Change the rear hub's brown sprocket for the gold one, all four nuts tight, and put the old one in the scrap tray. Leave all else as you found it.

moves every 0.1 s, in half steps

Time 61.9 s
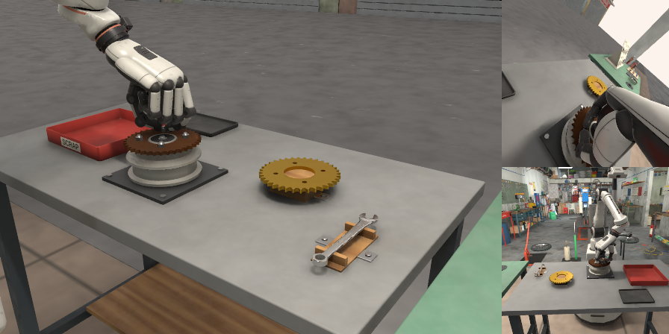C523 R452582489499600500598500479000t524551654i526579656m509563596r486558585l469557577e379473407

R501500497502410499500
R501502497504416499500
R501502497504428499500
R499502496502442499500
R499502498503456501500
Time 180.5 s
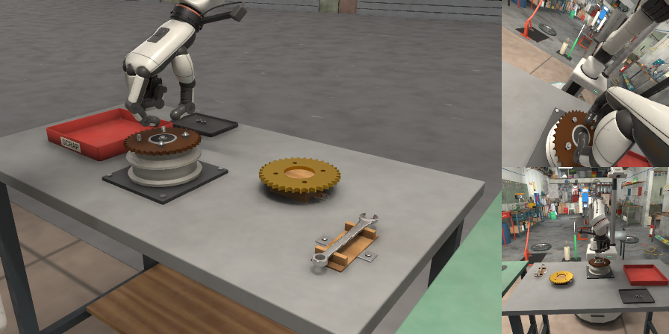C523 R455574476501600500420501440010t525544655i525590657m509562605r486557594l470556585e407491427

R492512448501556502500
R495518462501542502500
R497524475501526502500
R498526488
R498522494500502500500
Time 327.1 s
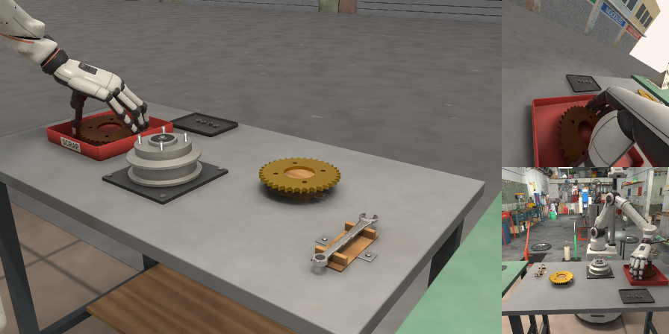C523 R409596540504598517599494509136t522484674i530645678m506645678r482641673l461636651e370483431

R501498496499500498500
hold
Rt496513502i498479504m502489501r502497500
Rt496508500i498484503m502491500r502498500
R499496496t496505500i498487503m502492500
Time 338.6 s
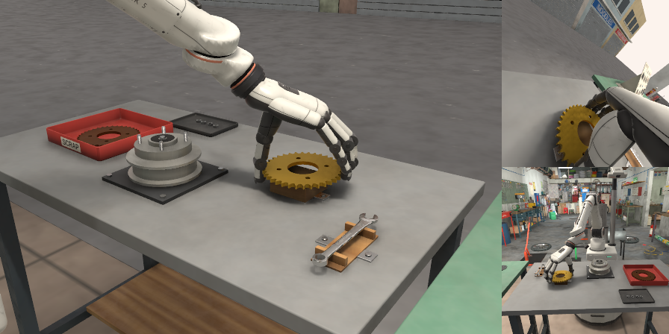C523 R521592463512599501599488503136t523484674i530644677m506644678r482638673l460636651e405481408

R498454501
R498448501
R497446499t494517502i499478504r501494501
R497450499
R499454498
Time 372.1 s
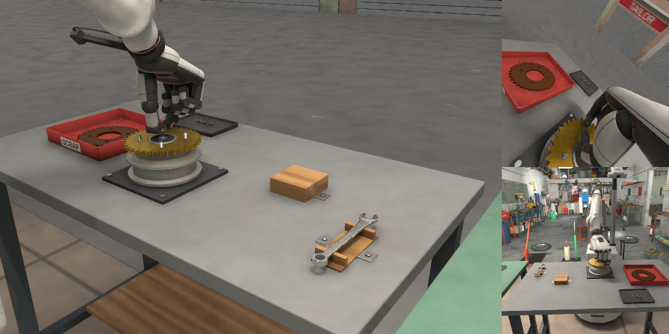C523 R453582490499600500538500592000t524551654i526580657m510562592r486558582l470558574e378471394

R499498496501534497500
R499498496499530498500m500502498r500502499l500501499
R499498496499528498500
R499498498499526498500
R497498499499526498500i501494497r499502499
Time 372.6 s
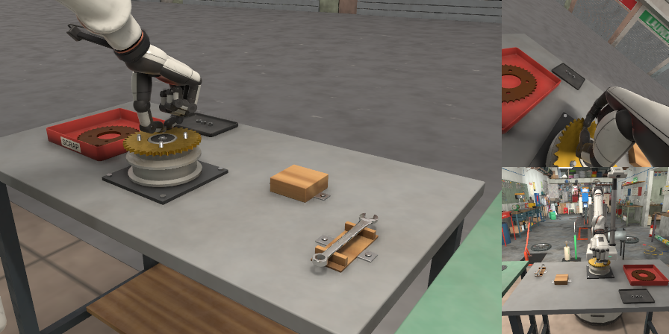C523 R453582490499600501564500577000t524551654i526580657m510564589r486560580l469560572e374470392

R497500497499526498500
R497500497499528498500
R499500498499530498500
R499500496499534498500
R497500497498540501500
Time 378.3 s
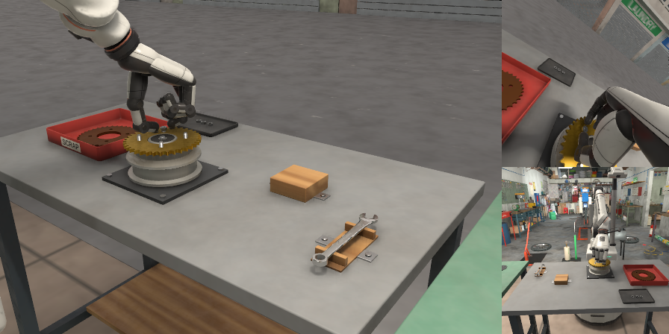C523 R452581490500600500577500564008t524546654i525588656m509562605r486557594l470555584e374470392

R503498501503470501500
R502498499503472501500
R502498499503472501500
R502498499503470501500
R502498499503468501500
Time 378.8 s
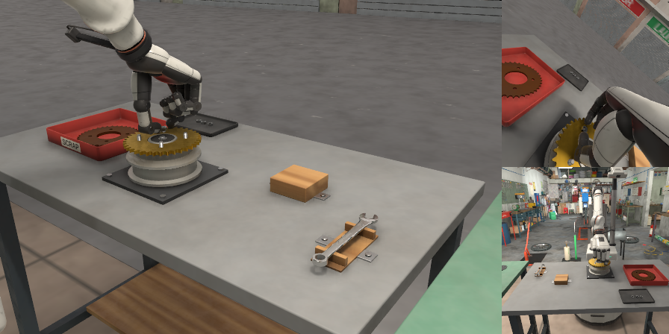C523 R453581490500600500555500583008t524546654i525588656m509562605r486557594l470555584e375470392

R500498500503464501500
R500498500501458502500
R501498502501452502500
R501498502503446501500
R501498502503440501500
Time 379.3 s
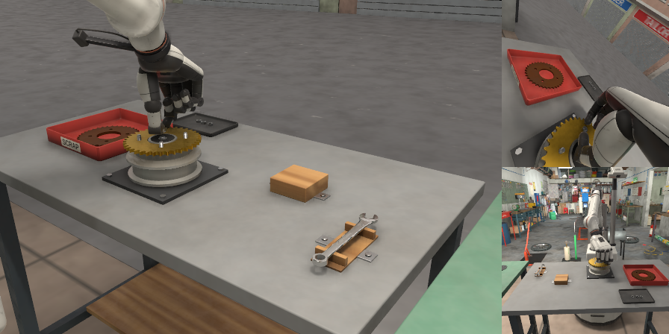C523 R453581490501600500513500599008t524546654i525588656m509562605r486557594l470555584e382472397

R501498502501428502500
R501500502499418504500
R500500500499410504500
R498500501499404504500
R498500501499416503500
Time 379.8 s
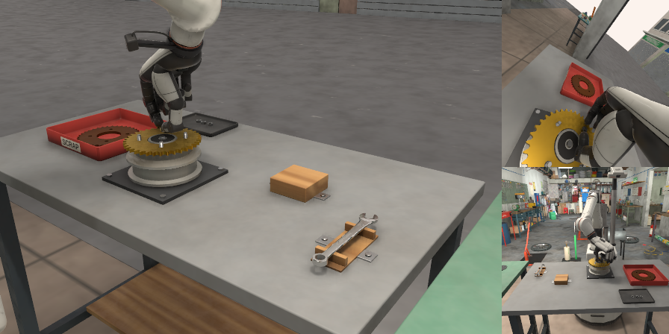C523 R452581491502600501438500578008t524546654i525588656m509562605r486557594l470555584e400479409

R498500501497436503500
R497498499497464503500
hold
hold
hold
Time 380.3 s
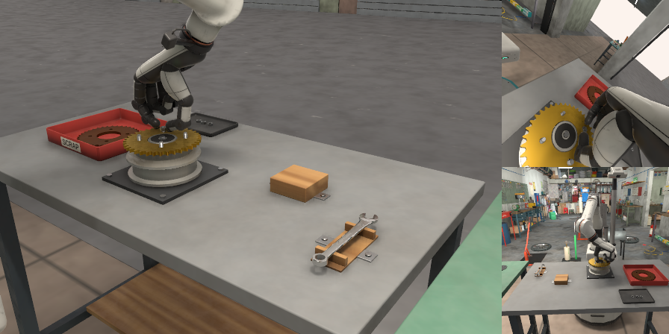C523 R452581491501600501417501555008t524546654i525588656m509562605r486557594l470555584e406484415

hold
hold
R499500498t500504500i501496500
R499502498t500505500i501495500
hold
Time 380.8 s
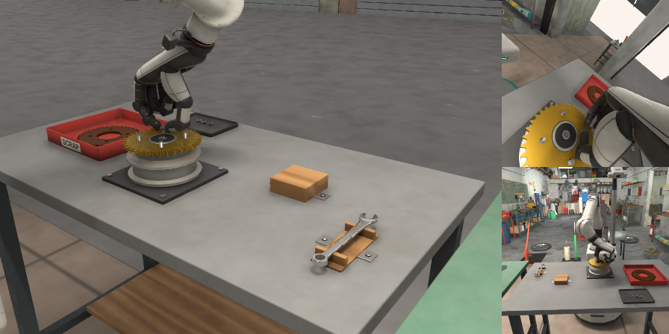C523 R452582491501600500417501556003t524549654i526585657m509562605r486557594l470555584e406484415

R499500498500502500500t500503500i500495500
Rt500497500i500495500
R499498498500504500500t500497500i500495500
R499498498500520500500t500500499i500499499
R501500497502540499500t500504499i500498498m500500497r500500497l500501498
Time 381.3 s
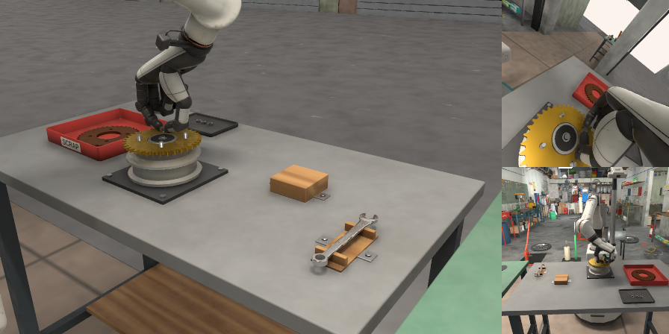C523 R452582491500600499424501565001t524548654i526581657m509562605r486557594l470555584e405483414

R503498497502562499500t501506498i501496497m500499495r500500496l501501496
R502498495502584499500r500500496
R501498496502590499500t501505498i501495498m500500495r500500496l501501496
R501496496503586497500m500500495r500500496l501501497
R501496496503578497500r500500496l501501497
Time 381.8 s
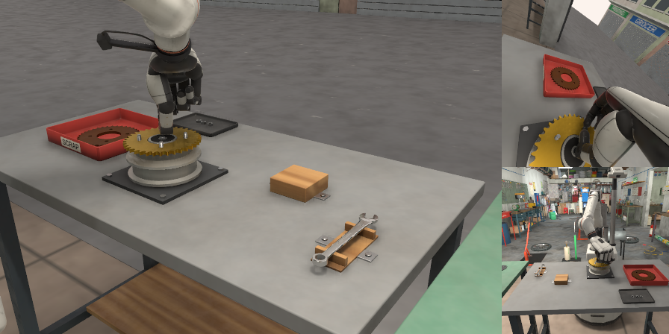C523 R453582491499600499482501598000t525551654i526580656m509562598r486557588l470557579e391474402

R498496494503572497500m500500496r500501496l500501497
R499498496501562497500m500500496r500501496l500501497
R499498496501554496500
R499496496501546496500t500505499i501495498m500501496r499501496l500501497
R497498497501540497500
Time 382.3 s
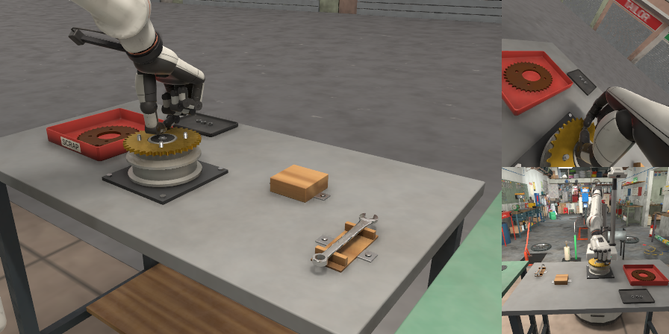C523 R453582490499600501542500591000t525551654i526580656m509562591r486558582l470559574e378471394

R497498499499534498500
R499498498499530498500m500502498r500502499l500501499
R497500499499528498500
R497500499499528498500
R499500498499526498500t501505498r499502499
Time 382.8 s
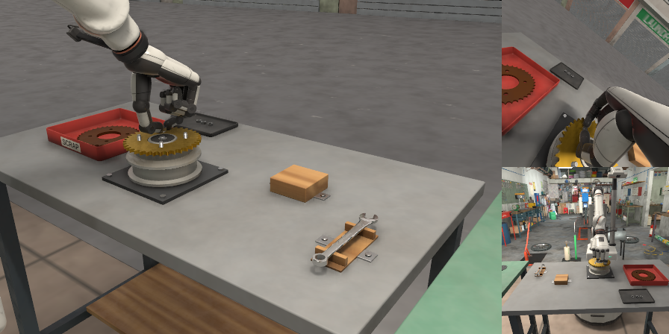C523 R453582490500600501566499575000t524551654i526580656m509564589r486560580l469560573e374470392

R499500498499526498500
R497500499499526498500
R497500499498530501500
R499500498498536501500
R499500498497540499500
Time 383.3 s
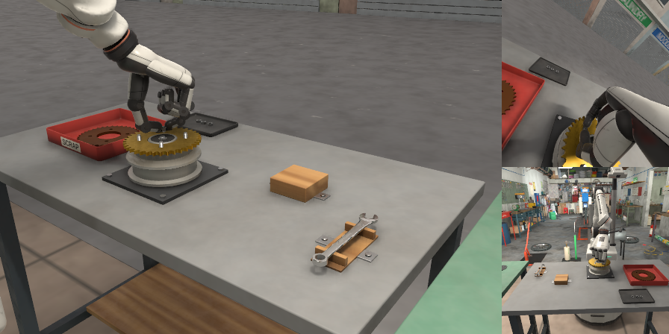C523 R452582490499600501585500552000t524551654i526580656m509564589r485561580l469560572e374470392

R497500499499548498500
R497500499499560498500
R497500499497574499500
R497500499497586499500
R497500499497594499500
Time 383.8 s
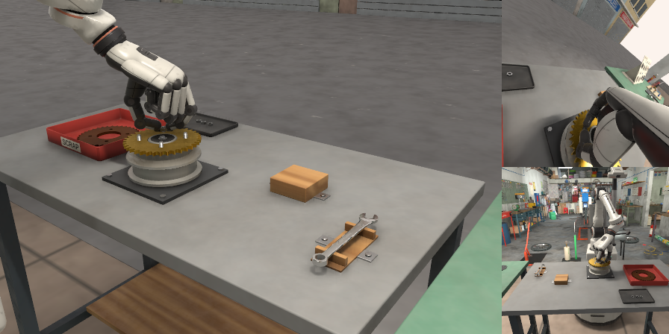C523 R452582489500600502600500497000t524551654i526580656m509564589r485561580l469560572e377472401

R496500499496600501500
R496502501496602501500
R496504501497606503500
R496504501497606503500
R496504501497606503500
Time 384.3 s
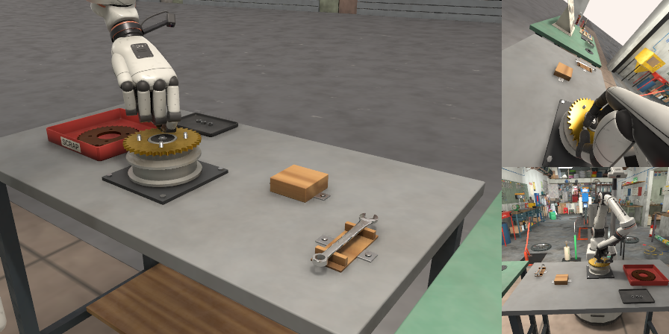C523 R451582490502600501544500410000t524551654i526580656m509564589r485561580l469560572e387482425

R497504503499610503500
R499504503499608504500
R499504503501608504500
R501504502501608504500
R501504502501604504500
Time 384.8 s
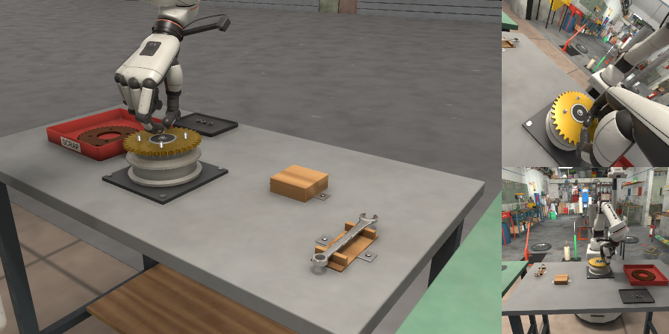C523 R451582490502600500446501416000t524552654i526580656m509564589r485561580l469560572e404496438

R501504502503600503500
R500502500503578503500
R502502499503554503500
R500502500503530503500
R499502498
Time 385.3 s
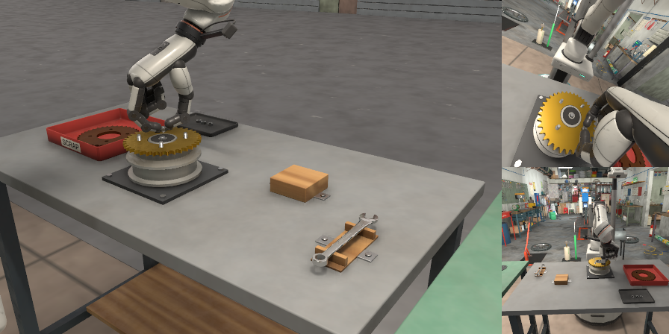C523 R451582491501600499410500456000t524552653i526580656m509564589r485561580l469560572e411498434

hold
hold
R499500498t501503499i500496498
R499498498t500501500i500499500
Rt500499500i500501500
R499498498502498499500t500498500i500502500
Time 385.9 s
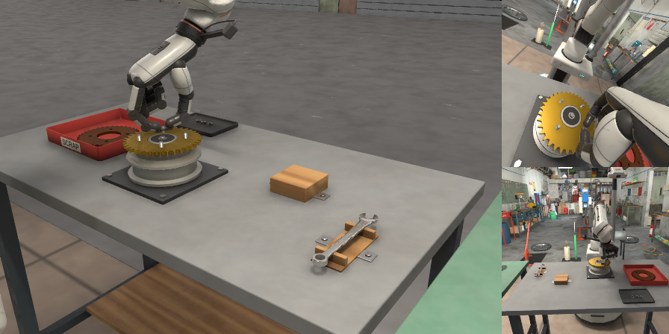C523 R451582491501600500410500456000t524552654i526581657m509564589r485561580l469560572e411498434

Rt500497500i500503500
R499500498500496500500t500497500i500503500
R499500498501482502500t500497500i499505500m500499503r500499502l500499502
R497498499501464502500m500498509r501496505l501497504
R497498497500438500500t500498501m500497510r501495507l501497508
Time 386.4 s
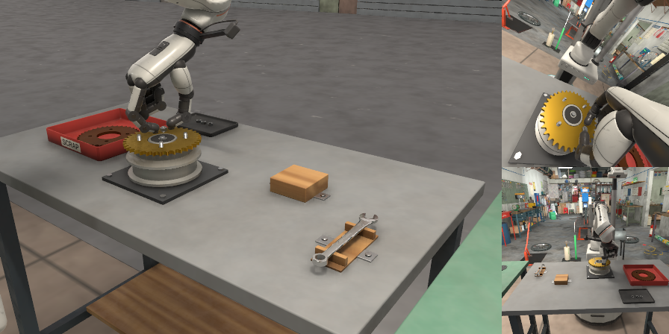C523 R451582491500600501416500446005t524548654i525586656m509564590r486560581l468559573e410498435

R497500497499414498500m500498510r500498508l501498504
R497498497499400498500t500499501m500500503r500500506l500500502
R496498495497394499500m500500503r500500503l500500502
R498498494497392499500m500500503r500500503
R501498496497392499500m500500503r500500503
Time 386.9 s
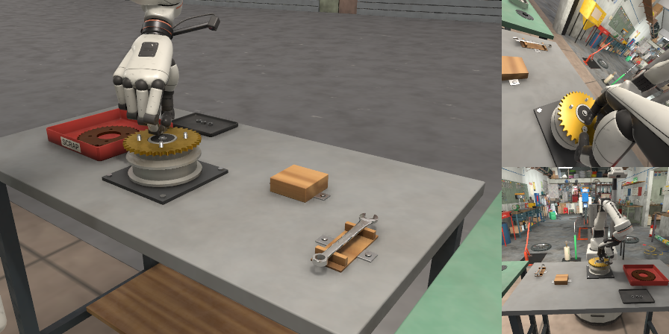C523 R451582490499600501496501400007t524546655i525587656m509561602r486557590l469557581e397491436

R501498496499392498500m499501503l501500502
R501498496499392498500l501500502
R501496496501392497500i500501501
R501496497501392497500m500500501l500499502
R501496496501398497500
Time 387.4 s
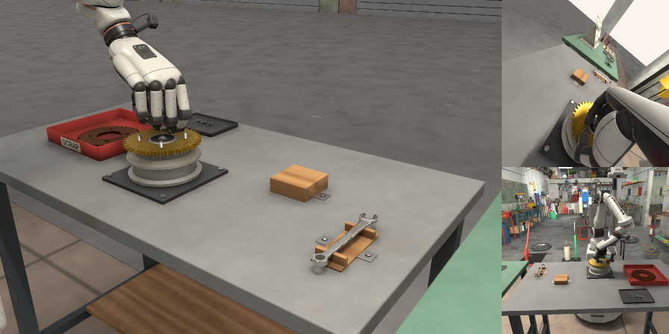C523 R451582490499600500577501436007t524546655i525588657m509562604r486557593l470557583e383477417

R501498496501402497500
R501498497504404499500
R501498497504404501500
R501498497504416499500i499499500
R501498497504430499500
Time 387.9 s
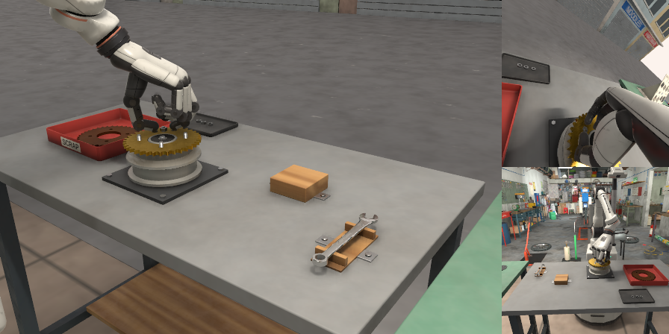C523 R452582490499600499597501524007t524546655i525588657m509561605r486557593l469556584e375471396

R500498500504446501500
R502498499504456501500
R501498497503460501500
R501498497502466499500
R502498499502470499500
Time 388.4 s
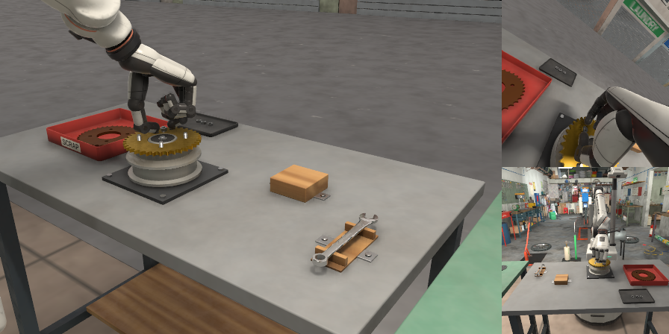C523 R452582490500600499575500566007t524546655i525588657m509561605r486557593l469556584e374470392

R502498499503472501500
R502498499503472501500
R502498499503472501500
R500498500503470501500r500500501
R502498499501468502500
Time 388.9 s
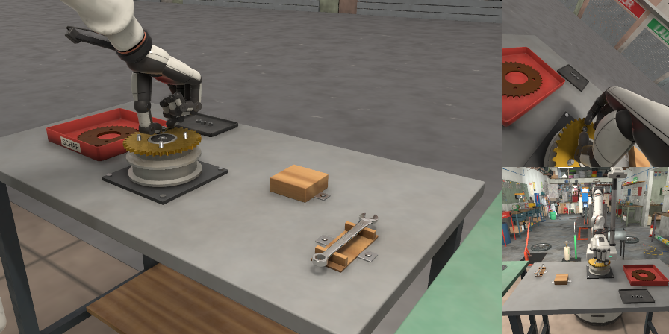C523 R453582490501600500554500584007t524546655i525588657m509561605r486557593l469556584e375470392

R500498500501462502500
R501498502501458502500
R501498502503452501500
R501498502503444503500
R500498500501436504500
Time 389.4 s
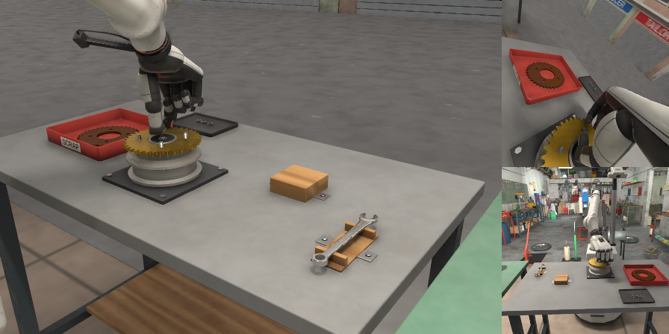C523 R453582490501600500511500599007t524546655i525588657m509561605r486557594l469556584e383472397

R500500500501426502500
R498500501501414502500
R498500501499406503500
R498500501498406505500
R498500501498422505500
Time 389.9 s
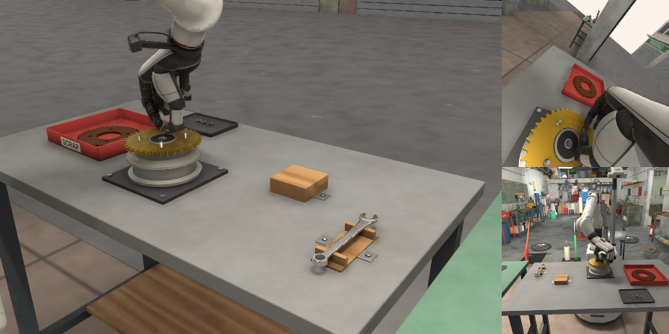C523 R452582491502600501435500576007t524546655i525588657m509561605r486557594l469556584e400479410

R500500500497444503500
R499500498497470503500
R499500498
hold
R499498498498500501500
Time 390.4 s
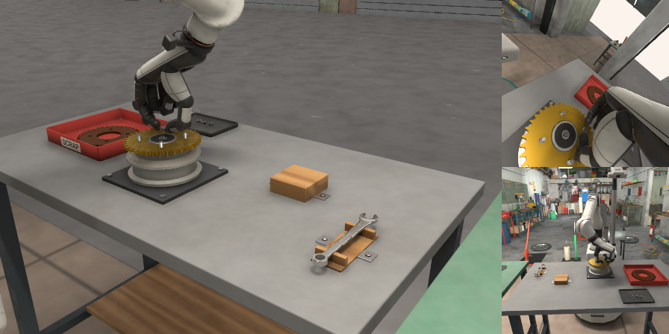C523 R452582491500600501417500556007t524546655i525588657m509561605r486557594l469556584e406484415

hold
Rt500503500i500497500
R499500498t500505500i501495500
R497502499i501494500
R497502499500502500500t500503500i501494500
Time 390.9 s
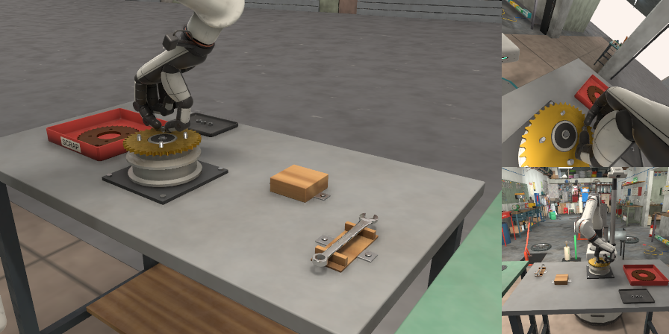C523 R452582491500600500417500556002t524549655i525585657m509561605r486557594l469556584e406484416

R499502496t500498499i500499499
R501502496t500501498i500498498m500500499r500500498l501500499
R499500498500504500500t501502498i500498498m500500496r500500496l501501496
R499498498500520500500t501504499i501497499m500500495r500500496
R499498496500540500500i501497499m500500495r500500496l501501496
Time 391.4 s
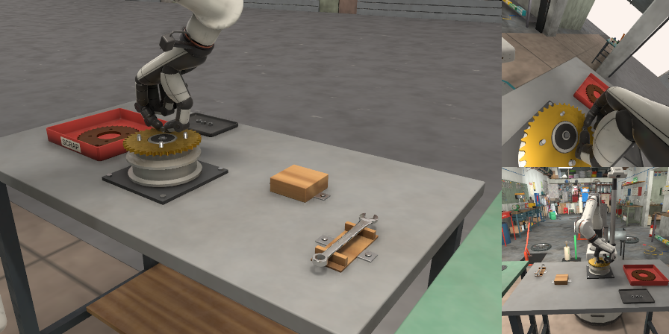C523 R452583491500600500421500561000t524550653i526581655m509562601r486557590l470556581e405483414

R501498496502564499500t500504499i500497499m500500495r500500496l500501497
R501498496502584499500t501505499i500496499m500500496r500500496l500501497
R501498496501590497500m500500496r499501496l500501497
R501498496501588497500i501496499m500500496r499501496l500501497
R499498496503578497500t501505498m500500496r500501496l500501497
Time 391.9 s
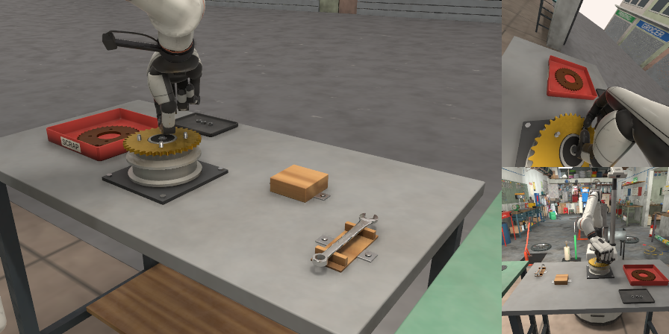C523 R453582491499600499483501598000t524551654i526580656m509562595r486558584l469558576e391474402

R499498496503572497500i501495498m500500496r500501496l500501497
R499498496501562496500m500501497l500501497
R497498497501554496500r499502498
R497498497501546496500m500502498
R497500497501538497500
